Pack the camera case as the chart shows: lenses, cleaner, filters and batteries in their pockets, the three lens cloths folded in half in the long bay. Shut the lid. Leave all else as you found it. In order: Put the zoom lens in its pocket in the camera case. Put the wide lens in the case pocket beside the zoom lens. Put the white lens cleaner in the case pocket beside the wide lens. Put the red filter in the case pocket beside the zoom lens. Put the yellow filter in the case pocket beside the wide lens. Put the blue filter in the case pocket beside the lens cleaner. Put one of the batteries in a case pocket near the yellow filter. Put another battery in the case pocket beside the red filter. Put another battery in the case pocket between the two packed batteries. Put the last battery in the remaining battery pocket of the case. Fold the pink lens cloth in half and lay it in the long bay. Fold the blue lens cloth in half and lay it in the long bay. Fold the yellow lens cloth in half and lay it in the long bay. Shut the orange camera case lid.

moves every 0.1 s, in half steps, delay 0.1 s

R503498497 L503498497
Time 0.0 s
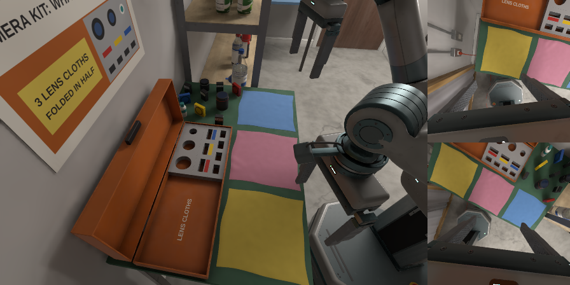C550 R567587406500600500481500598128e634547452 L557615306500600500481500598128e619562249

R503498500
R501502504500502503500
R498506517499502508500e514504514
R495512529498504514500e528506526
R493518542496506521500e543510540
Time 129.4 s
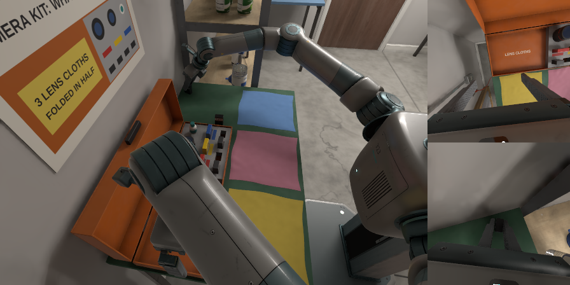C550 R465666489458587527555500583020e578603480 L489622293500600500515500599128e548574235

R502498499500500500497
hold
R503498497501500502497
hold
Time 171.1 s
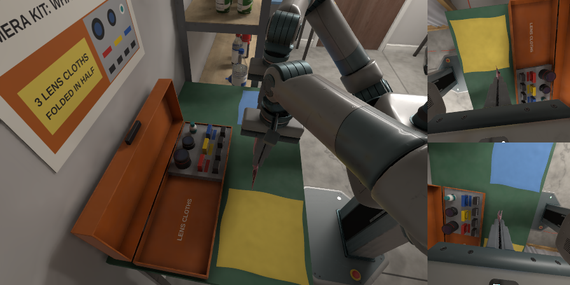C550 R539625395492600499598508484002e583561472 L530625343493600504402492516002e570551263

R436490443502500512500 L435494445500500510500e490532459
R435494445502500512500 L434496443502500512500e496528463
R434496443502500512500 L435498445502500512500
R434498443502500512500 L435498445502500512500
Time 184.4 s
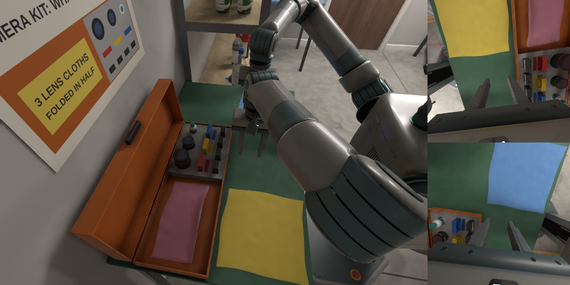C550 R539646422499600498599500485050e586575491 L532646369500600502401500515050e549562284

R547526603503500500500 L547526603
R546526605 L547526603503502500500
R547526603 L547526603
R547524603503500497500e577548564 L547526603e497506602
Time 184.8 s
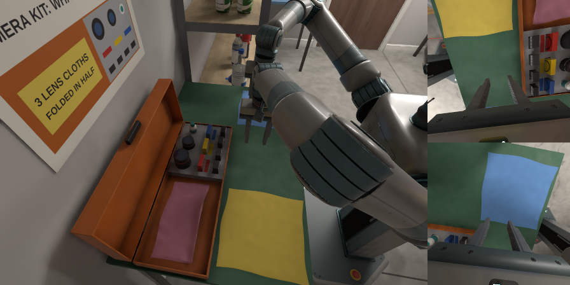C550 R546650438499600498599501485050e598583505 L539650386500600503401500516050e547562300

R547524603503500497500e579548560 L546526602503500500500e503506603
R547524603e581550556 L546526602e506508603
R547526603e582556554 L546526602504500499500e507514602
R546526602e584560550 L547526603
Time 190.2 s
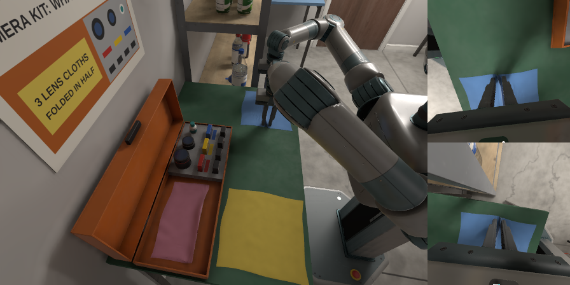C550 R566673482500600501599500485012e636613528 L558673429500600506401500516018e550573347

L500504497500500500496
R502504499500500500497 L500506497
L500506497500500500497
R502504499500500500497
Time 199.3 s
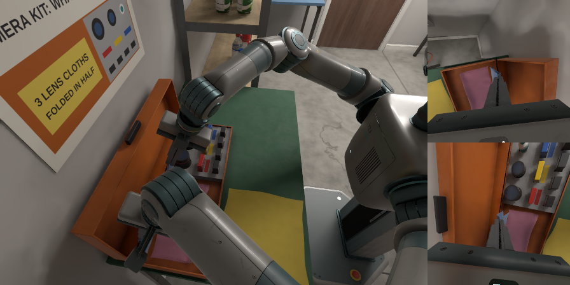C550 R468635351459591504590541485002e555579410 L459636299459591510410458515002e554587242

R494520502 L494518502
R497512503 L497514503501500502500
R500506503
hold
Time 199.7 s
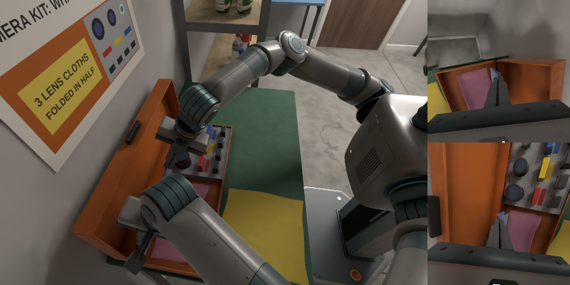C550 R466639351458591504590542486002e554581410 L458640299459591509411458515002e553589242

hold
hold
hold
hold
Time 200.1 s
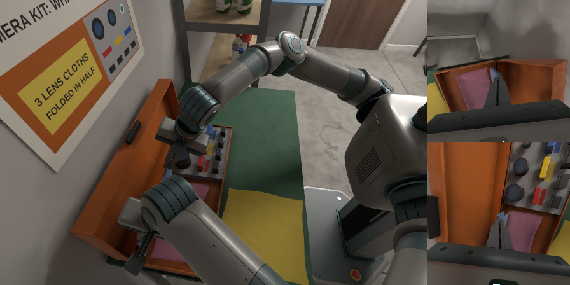C550 R466639351458591504590542486002e554581410 L457640299458590510411457514002e553589241

R503498503 L503496503
R504498505 L504496505
hold
R504498505
hold
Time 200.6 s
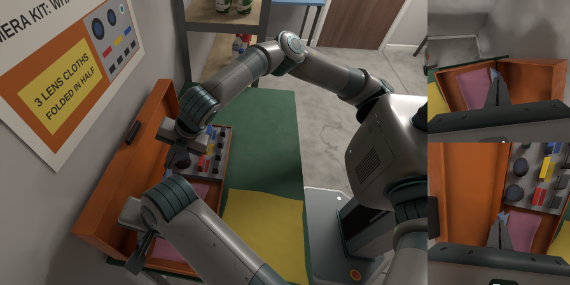C550 R466640352458591504590542486002e554581410 L457640299458590510411457514002e553589241

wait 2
R504500502 L504498502
R504502502 L504502502
R508508501 L508506501
R511512501498498501500 L510510500500498500500
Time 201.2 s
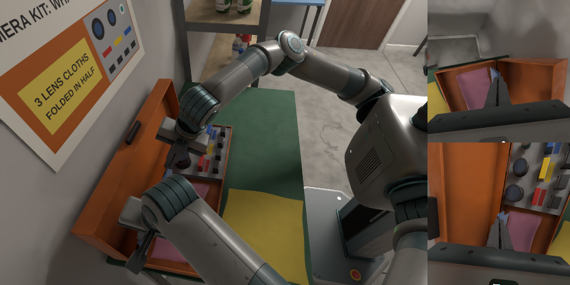C550 R466640352458591504590542486002e554581411 L458640300458590510411457514002e553589241

R513518500e499500506 L514514499
R516520500e498500507 L517518499
R519522498 L522520498
R522522498 L523520497
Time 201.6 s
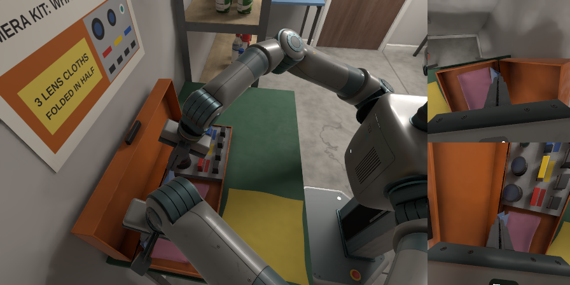C550 R467643352458591503590542486002e554580413 L459643299458590510411457514002e554590240

R524522498 L526522497
R524520498 L526522497e508504488
R527520499 L527522496e508504488
R529520497 L529520497
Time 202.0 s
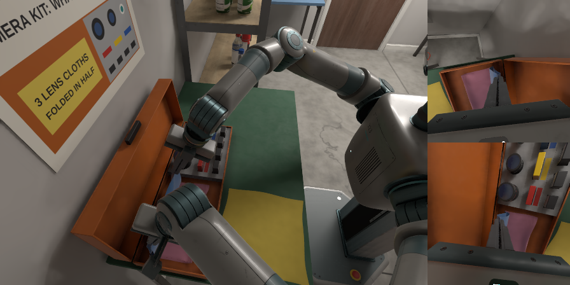C550 R471646351458591503590542486002e554580415 L463647299458590510411457514002e555591237

R529522497 L529520497
R529522497 L529520497499500498500
R529522497 L529520497
R529522497 L529520497
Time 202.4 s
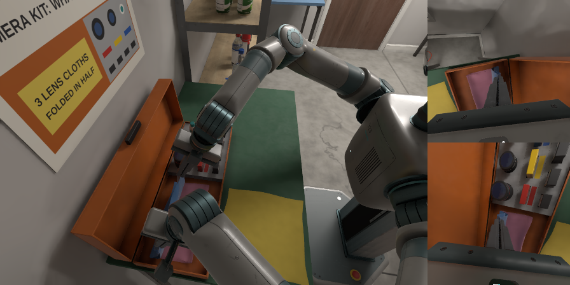C550 R475650350458591503590542486002e554579416 L467650298458590509411457514002e558592234

R529522497 L529522497
R529522497 L529522497
R529522497 L529522497
R530522499 L527520499
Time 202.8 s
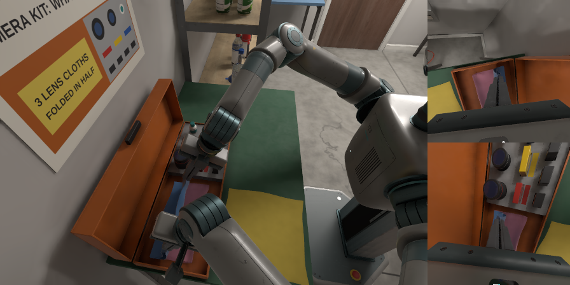C550 R479654350458591503590542486002e554579418 L471654297459591509410458514002e559594231

R527522499 L527520499
R527522499 L526520497
R526522497 L526520497
R526520497 L524520498501500502500
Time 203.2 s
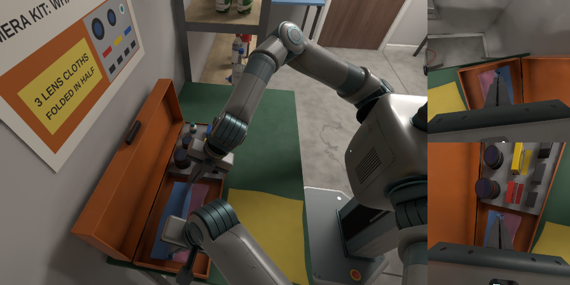C550 R483658349458591503590542486002e554578419 L475658297459591509410458514002e561596229

R524520498 L524520498
R524518498501500502500 L523520500
R522520498 L522520498
R522520498 L522518498
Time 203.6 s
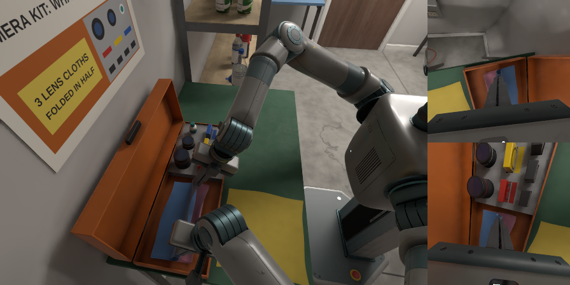C550 R487662349458591504590542486002e554578419 L479661296458590509411457514002e563598226

R522520498 L522518498500500503500
R522520498500500503500 L522518498
R520518499 L520518499
R517514499e501498494 L517514499
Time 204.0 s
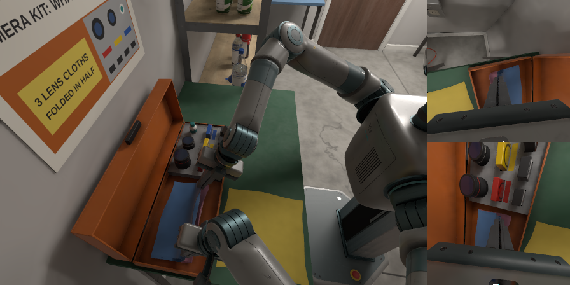C550 R490665348457590504589543486002e554578419 L482665296458590509411457514002e565600224

R514510499e501498494 L513510500
R510506500 L510506500
hold
hold
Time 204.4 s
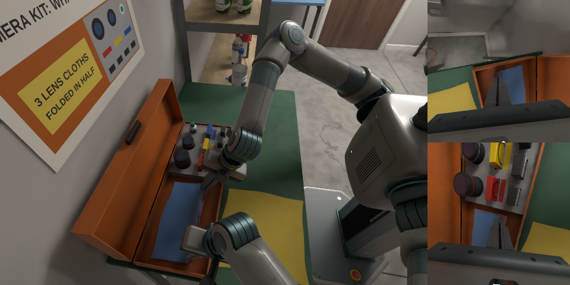C550 R492667348456590504589544486002e555577418 L484667295457590509411456514002e566601223

hold
hold
R504498502500500500519 L501498502500500500520
hold
hold
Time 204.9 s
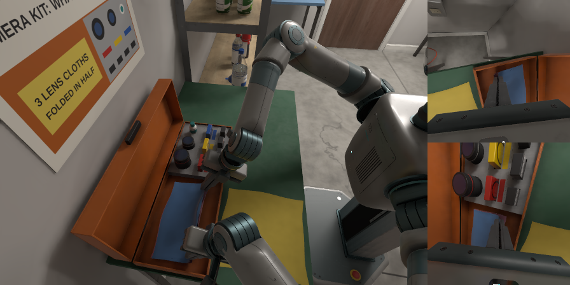C550 R492668348456590504589544486005e555577418 L484667295457590509411457514008e566601223

R501498502
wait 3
R504494502 L504494502
R506490501500500497500 L506490501499500498500
R508484501498500494500 L508484501498500494500
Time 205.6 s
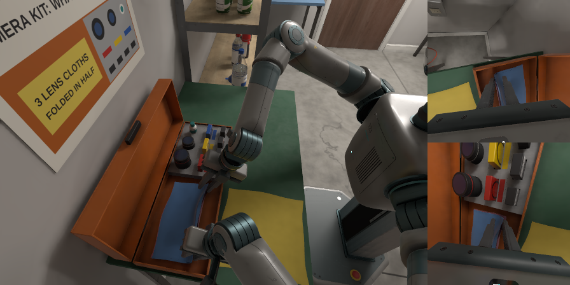C550 R492668348456590504589544486021e555577418 L484667295458590509411457514022e566601223

R510476500497500490500 L510476500498500491500
R513470500497500487500 L513470500497500487500e493476516
R514464499497500484500 L516462500497500484500
R517458499498500481500 L518456501496500483500
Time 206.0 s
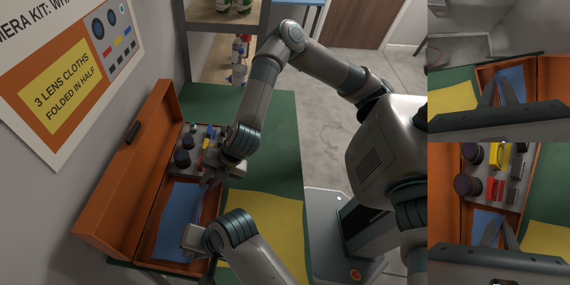C550 R494664348462592503591539486021e555577419 L485664295462592509409461514022e565599224

R517452502498500481500 L518452503497500480500
R516448507497500480500 L518446509497500480500
R516442513497500480500 L516442513497500480500
R514438517497500480500 L515438516497500480500
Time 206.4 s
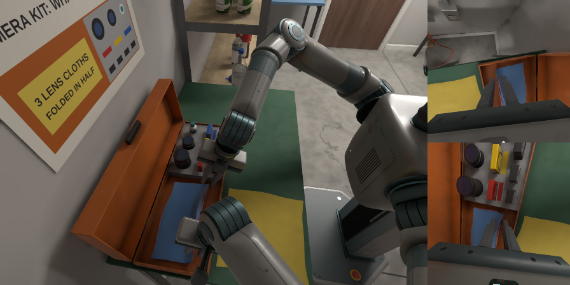C550 R496657348472596502595528485021e555577420 L488657296473596507405472515022e564595227

R515436519497500480500 L515434519497500480500
R514440517498500481500 L514438517496500483500e480460542
R513446516497500484500 L511446517497500484500
R510458512498500488500 L508458514498500488500
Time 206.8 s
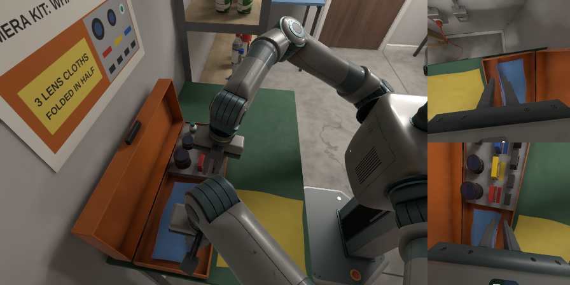C550 R498647350482598500597517485021e555576422 L490647298483598505403482515022e561589233

R508470509498500491500 L508470509498500491500
R505482506 L505482506
hold
hold
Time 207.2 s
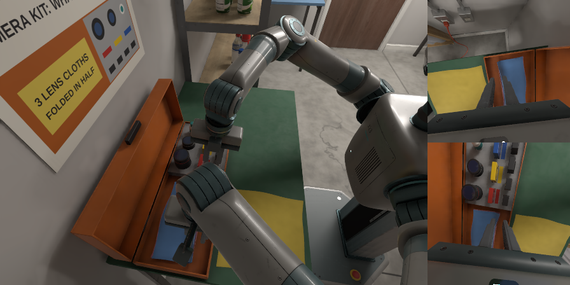C550 R499643352487599499598512485021e556576423 L491643299488599505402487515022e559585237

hold
B500499501
B500492510
B500480527
B500466545
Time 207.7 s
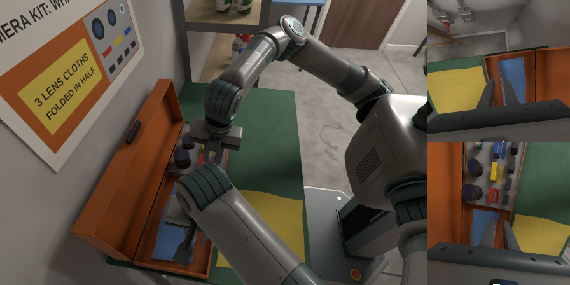C550 R499643351487599499598512486021e555576423 L491643299488599504402487514022e560585237

B500457557
B500453562
B501456559
B501464549
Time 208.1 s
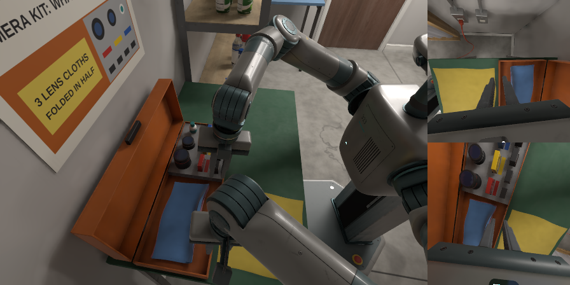C550 R504642344488599497599512501021e549575423 L505642291487599502401487499022e582585240

B500476533
hold
hold
hold
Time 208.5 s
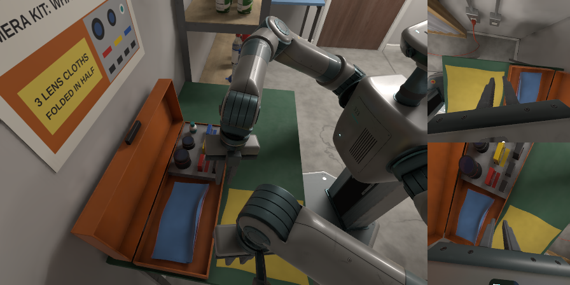C550 R508643339488599496599512511021e545576422 L514643287487599501401487489022e597585244

hold
hold
hold
hold
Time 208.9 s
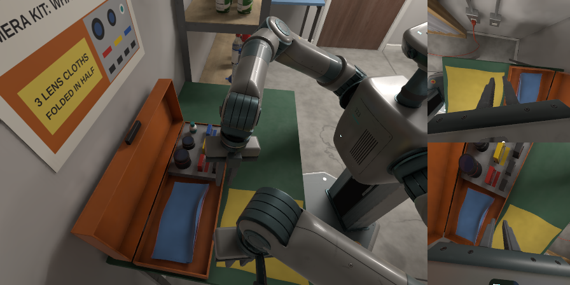C550 R508643339488599496599512511021e545576422 L514643286487599501401487489022e596585244

hold
R504498502500500500529 L503498500500500500528
R508502504500502500500 L507502502500502500500
R517506505499504498500 L511506504499504498500
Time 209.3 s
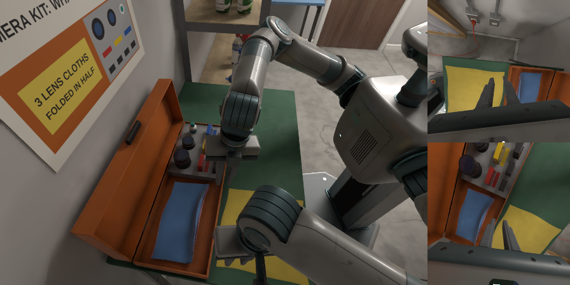C550 R508643339488599496599512511027e545576422 L514643286487599501401487489040e596585244

R532514505500506497500 L519514505500508497500
R545520505499510496500 L528522506501510494500
R563528505501514494500 L541532506499514493500
R575534507499516493500 L549540507500518490500
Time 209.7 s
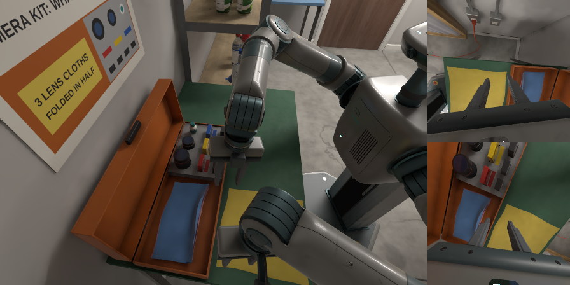C550 R512645339489599496599511508050e545575423 L516645287488599502401489493050e597586243

R583540508500518490500 L557546508500522490500
R584542509500518490500 L560550508500524487500
R585542506500518490500 L557552508500522490500
R585542506500518490500e503496500 L552550507500520490500e509522485
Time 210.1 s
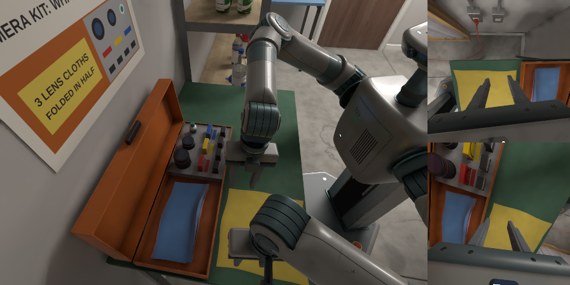C550 R524651340493600497600507498050e545574426 L524652288494600502400494504050e599590240

R582542506500518490500 L543546506501516492500e508518488
R573540508501516492500 L537542504499512493500
R559540506501512494500 L527540504501508494500
R545540505499508496500 L518536503
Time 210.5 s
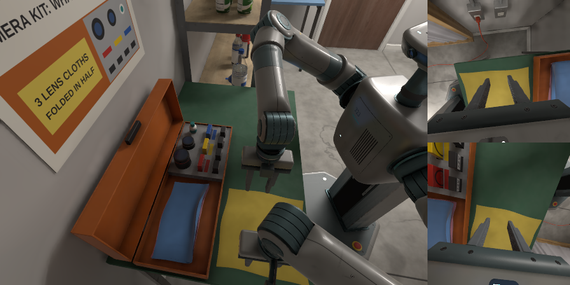C550 R537658341497600497599502488050e546573426 L532660288499600503401499513050e601593237

R531540503 L511534504
R520540502 L508532501500502500500
R511538501499502498500 L507532502
R507538502 L507530502
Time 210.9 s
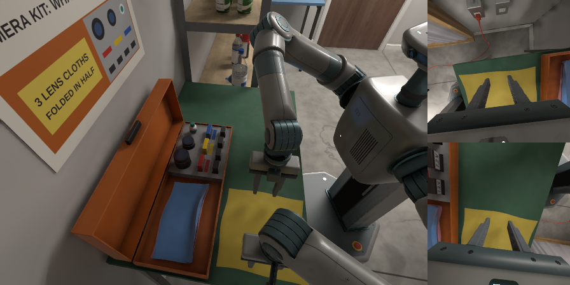C550 R542664341499600497599500485050e545574425 L534666289500600503401500515050e601596236

R507534502 L504526502
R507528502500500500500 L504522502
R504522502 L504516502
R504514502 L504510502
